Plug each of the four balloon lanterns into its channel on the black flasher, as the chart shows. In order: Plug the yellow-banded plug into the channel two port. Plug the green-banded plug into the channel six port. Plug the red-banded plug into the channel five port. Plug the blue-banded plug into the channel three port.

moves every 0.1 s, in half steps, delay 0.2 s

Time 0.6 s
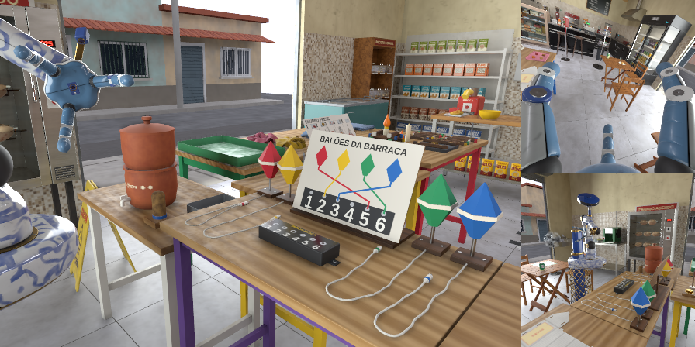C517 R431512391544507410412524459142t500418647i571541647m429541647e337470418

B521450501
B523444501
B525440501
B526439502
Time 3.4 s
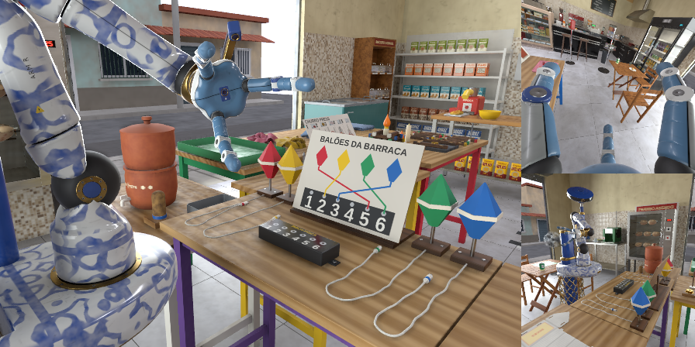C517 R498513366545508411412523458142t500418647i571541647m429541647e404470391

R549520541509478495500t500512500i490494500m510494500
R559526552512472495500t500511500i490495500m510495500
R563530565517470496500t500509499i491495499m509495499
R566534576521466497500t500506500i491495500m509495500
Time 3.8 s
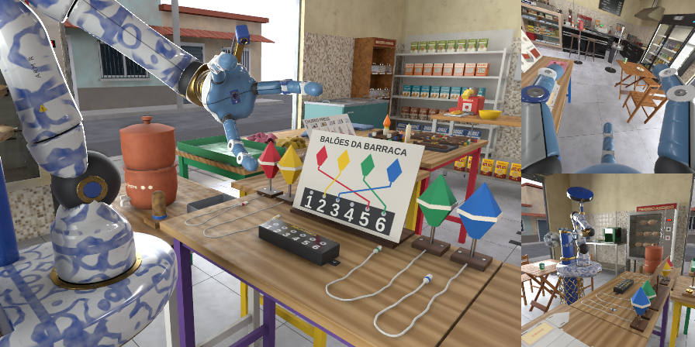C517 R504515371553510416417527451134t500425647i565537647m435537647e407469393

R564538585521466497500t500505500i491494500m509494500
R559542588521466500500t500505500i490494500m510494500
R554542592522466502500t500507500i490494500m510494500
R545544595523468504500t500508500i490494500m510494500
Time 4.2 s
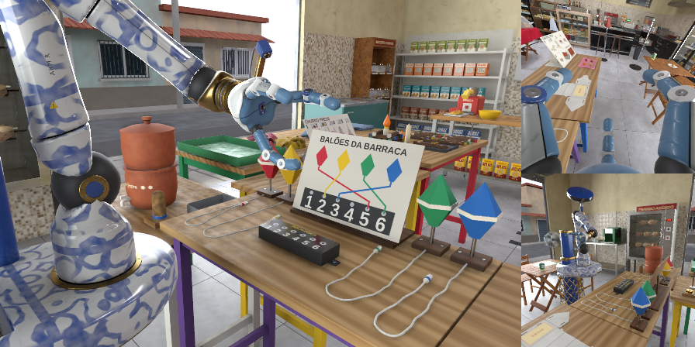C517 R518523386570518431430537439109t500435647i553531647m447531647e414467396

R540546599525470505500t500508500i490494498m510494498
R535546602523470506500t500508500i490494494m510494494
R526548603524472509500t500508500i490494490m510494490
R521548603524472509500t500508500i489494488m511494488
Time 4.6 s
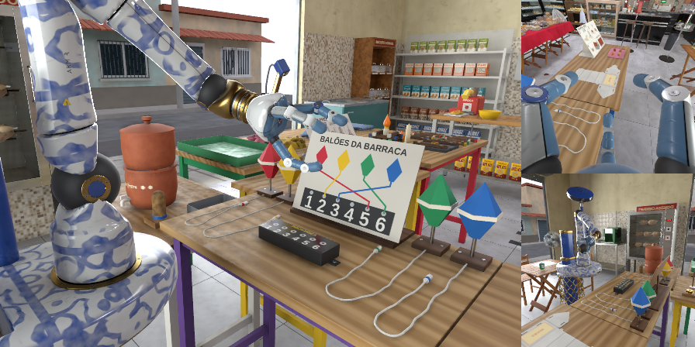C517 R529532407582529451443546432084t500445647i541524646m459524646e421467402

R515550604522474511500t500511495i490494492m510494492
R508550606523474514500t500512491i491495496m509495496
R501550608523476514500t500511488i497499498m503499498
R495550605521478515500t500512490i496498499m504498499
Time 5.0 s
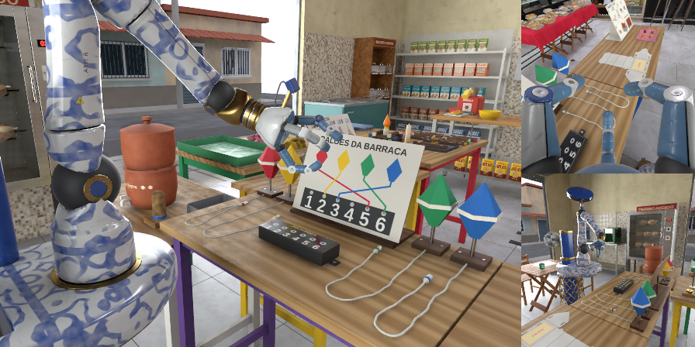C517 R534543429587541473453554430056t500455646i527516634m473516634e428467408

R492552606523478516500t500510494
R486552603521478518500t500508498
R479552603520480520500t500501502i498499499m502499499
R474552603520482520500t500501500i490494494m510494494
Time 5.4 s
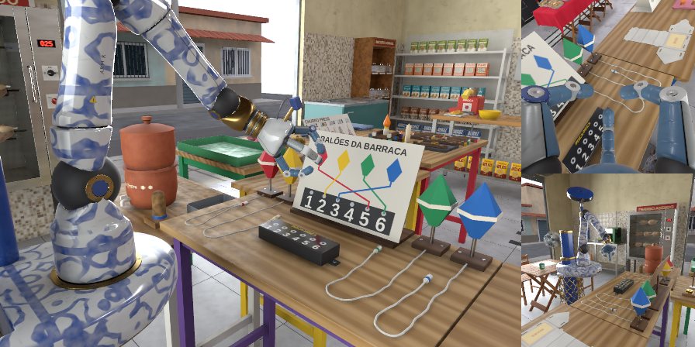C517 R533555452585553493458560432038t500471633i522513633m478513633e434468416

R469554602519482521500t500497499i500500501m500500501
R465554601519482521500t500503499i502501502m498501502
R462554598518484523500m495503503
R458554597516484524500t500503500
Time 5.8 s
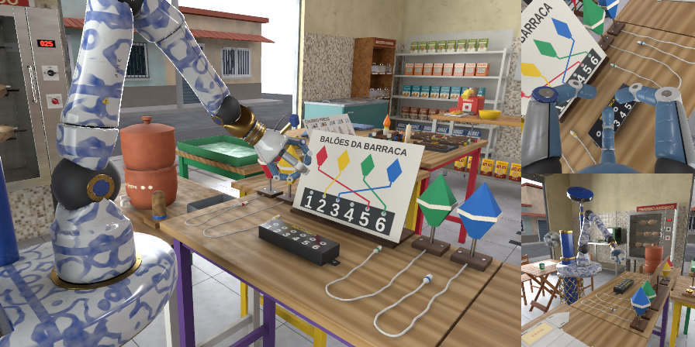C517 R528566474576563511457563435027t500473633i516509630m484509630e440470424

R454554595515486523500
R453556594514486524500
R453560591515486526500
R451562587514488524500
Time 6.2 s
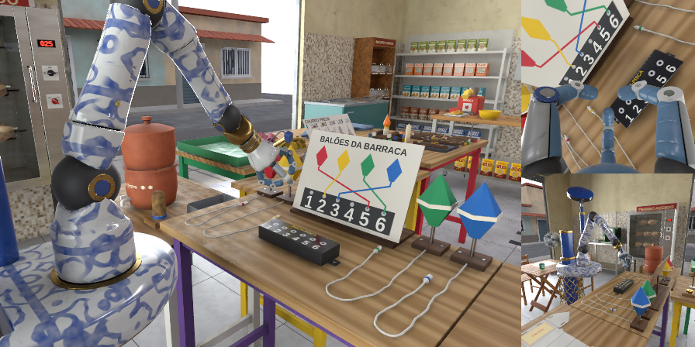C517 R519578495564573526454563438033t500476633i521512633m479512633e445474433

R457560576511490525500
R465554567509492521500
R478546552507492516500
R488540539505494512500
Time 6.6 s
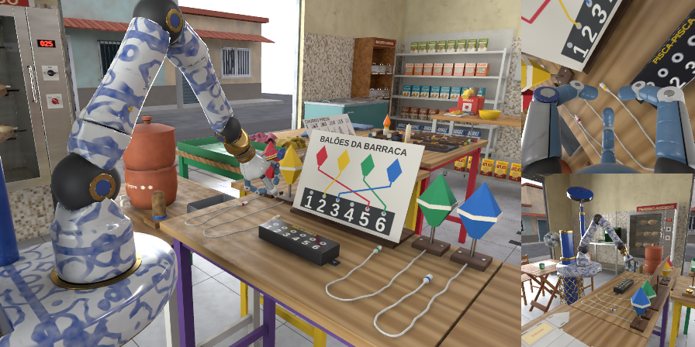C517 R508592513547580537448559439033t500476633i521512633m479512633e451481444

R497530529504496508500
R500520518
R502510507
hold
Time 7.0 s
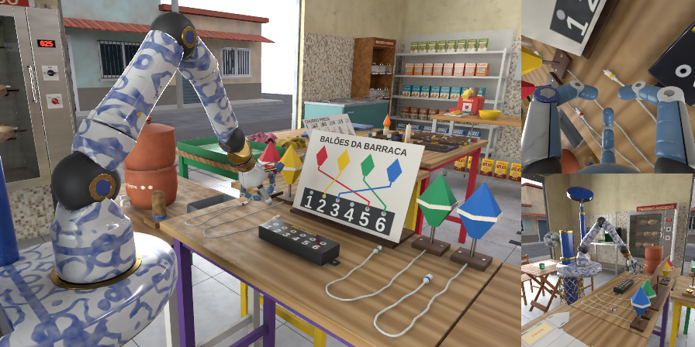C517 R505601522538583541445556439033t500476633i521512633m479512633e456487450

hold
hold
hold
hold
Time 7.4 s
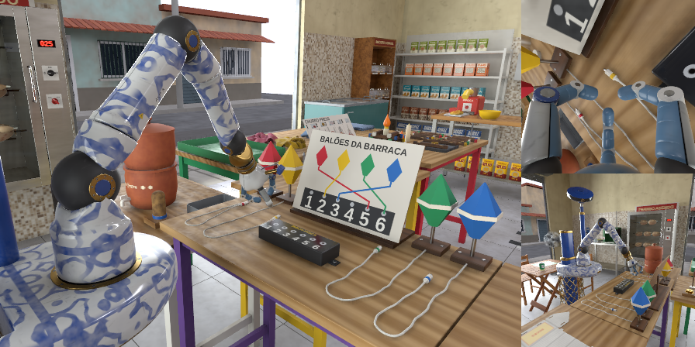C517 R505602523538583542445556439033t500476633i521512633m479512633e457488451

R502498501
hold
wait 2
R507512504t500502499i498499499m502499499
R515526507502498501500t500506497i493496496m507496496
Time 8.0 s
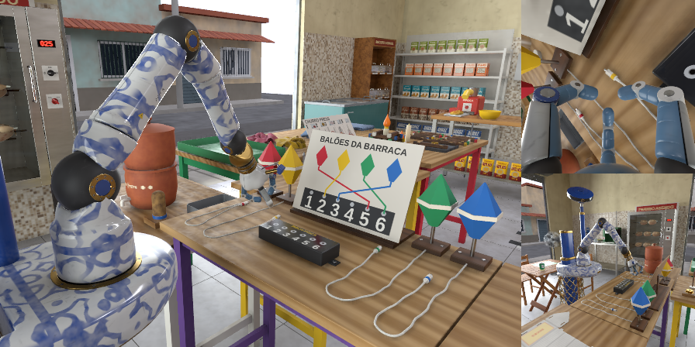C517 R505602523538583542445556439033t500476633i521512633m479512633e457488451

R522538511t500502500i498499499m502499499
R522542511502498501500t500505498i493496496m507496496
R521544512500496500500t500499502i502501502m499501502
R518544513t500501500i498498500m502498500
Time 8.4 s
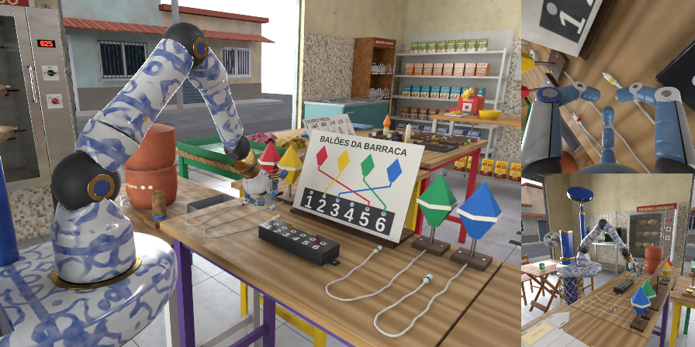C517 R508607525537583542445556438024t500480631i517510631m483510630e462492453

R512538510t500498502i504502503m497502503
R505530507
R500526506i503506502
R499522504i502507502
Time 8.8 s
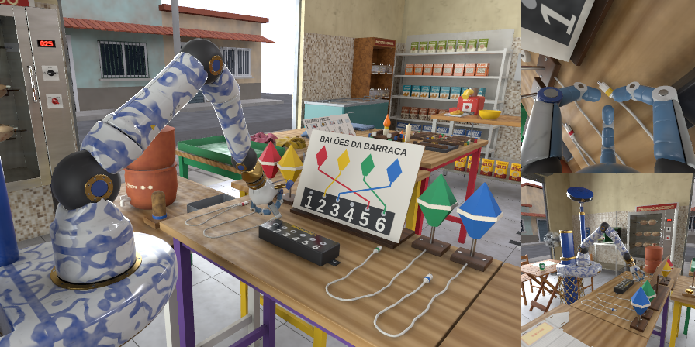C517 R512616527537583542446556437022t500480632i517505631m484509631e469499455

R496512499504502501500i502508502
Ri501509502
Ri500510501
Ri500511501
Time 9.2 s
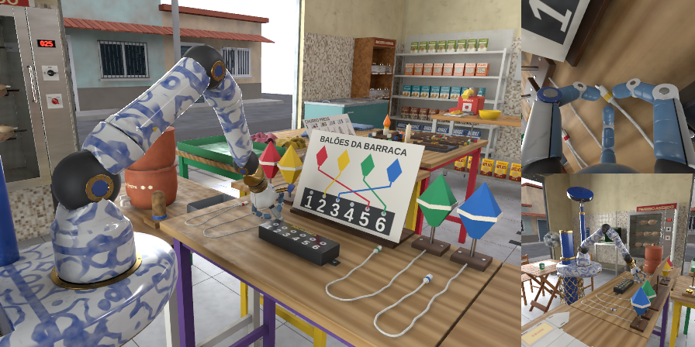C517 R513619528536583542447555435026t500479633i520504632m482511633e469501457

Ri499511501
R497502497i499511501
R500496497i499512501
R498494496504508501500i498512500
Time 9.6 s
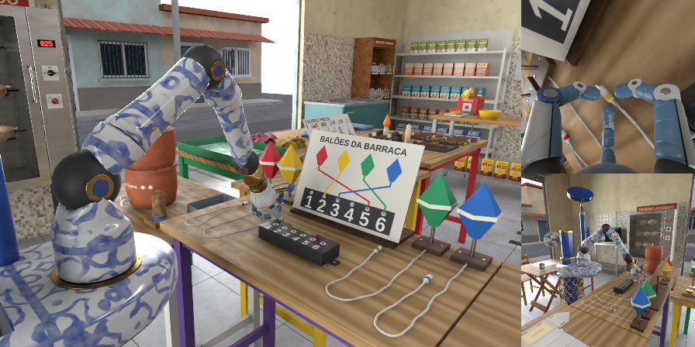C517 R513619528536583542448555435027t500479633i521506633m482511633e469501457

R495496493504512501500i498512500
R494502492
R491508492
Ri500511500
